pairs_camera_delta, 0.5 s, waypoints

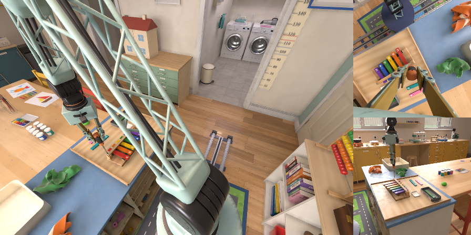R -447 113 799, 0 72 69, -89 31 -33, 32. Camera 1648, 0 -72 -69

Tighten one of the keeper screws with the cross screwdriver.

position x=+2 y=-2 z=+2 rotation rx=-0.1 ry=-32.6 rz=-31.3 grip=-32
